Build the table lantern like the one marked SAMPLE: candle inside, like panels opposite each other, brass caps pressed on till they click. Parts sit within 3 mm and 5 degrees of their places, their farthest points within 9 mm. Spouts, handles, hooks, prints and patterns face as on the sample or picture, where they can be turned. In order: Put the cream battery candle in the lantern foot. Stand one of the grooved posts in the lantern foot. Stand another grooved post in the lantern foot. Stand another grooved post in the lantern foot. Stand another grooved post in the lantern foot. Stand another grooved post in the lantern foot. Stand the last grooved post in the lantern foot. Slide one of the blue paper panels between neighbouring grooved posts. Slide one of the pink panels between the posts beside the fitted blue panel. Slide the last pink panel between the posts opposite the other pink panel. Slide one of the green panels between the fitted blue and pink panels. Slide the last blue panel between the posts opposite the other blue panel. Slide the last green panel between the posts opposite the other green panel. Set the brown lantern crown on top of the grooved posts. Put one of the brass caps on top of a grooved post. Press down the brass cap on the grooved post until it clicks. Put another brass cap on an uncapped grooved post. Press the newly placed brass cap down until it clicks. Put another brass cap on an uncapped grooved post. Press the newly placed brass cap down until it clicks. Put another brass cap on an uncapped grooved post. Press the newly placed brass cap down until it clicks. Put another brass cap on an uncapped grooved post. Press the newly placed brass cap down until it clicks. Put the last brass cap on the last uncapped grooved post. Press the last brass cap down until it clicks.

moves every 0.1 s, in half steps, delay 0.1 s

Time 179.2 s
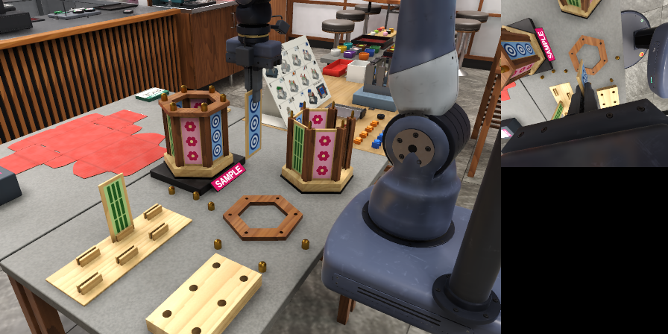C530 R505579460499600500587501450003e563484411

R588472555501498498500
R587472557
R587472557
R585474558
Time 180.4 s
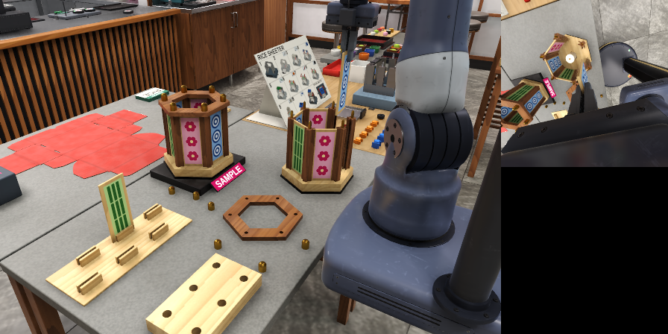C530 R561567497499600501588501452003e573484417

R518518515
R507514505
R502508501
hold
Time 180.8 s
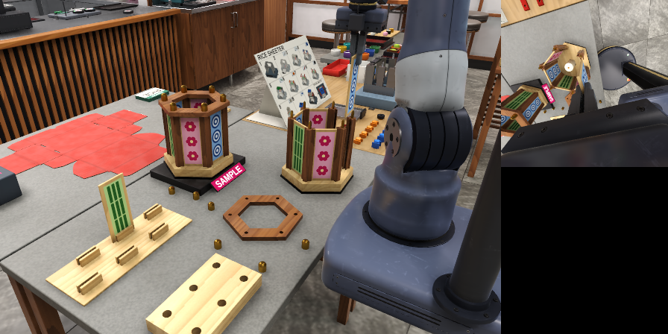C530 R567570502500600501588501453003e574485421

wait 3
R498500499
R496500499
hold
hold
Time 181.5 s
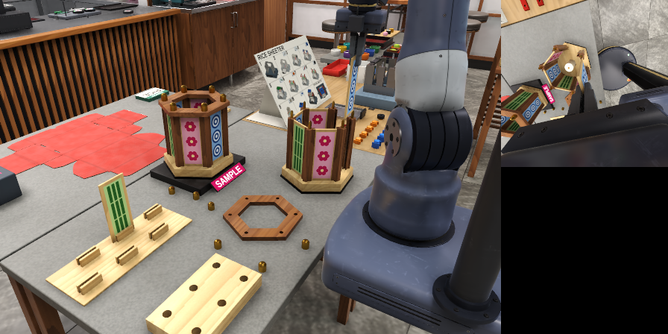C530 R566571502500600501588501453003e574485421

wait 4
R501510498
R499520497500502500500
R499524497
R500522500
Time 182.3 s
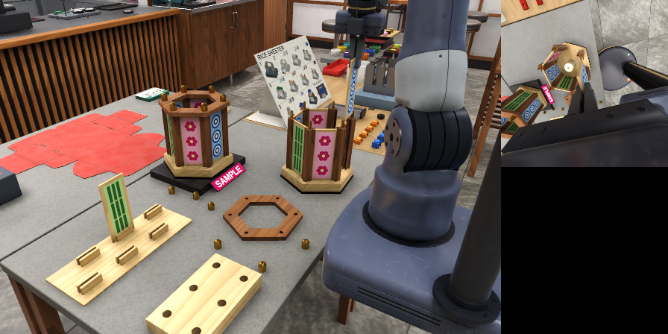C530 R566573501500600501588501452003e574485422

R500518500501500498500
R500516500
R501510498
R501506498
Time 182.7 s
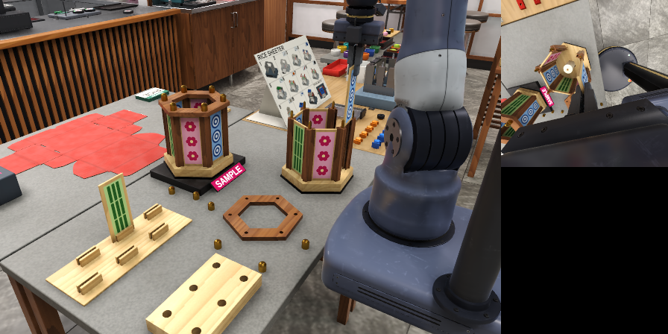C530 R566577501501600501588500452003e573485423

hold
R500500500
hold
hold
R500514500
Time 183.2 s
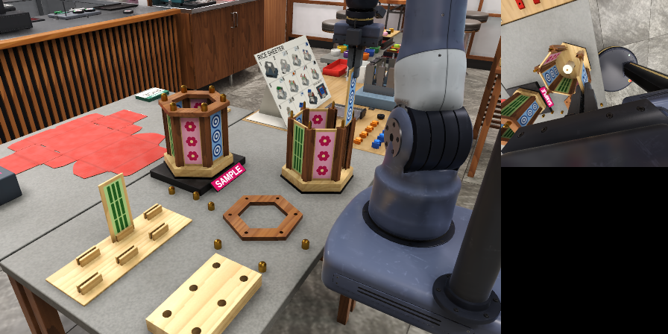C530 R566578501501600501588500452003e573485424

R500530500
R500552500
R501568498
R500576500
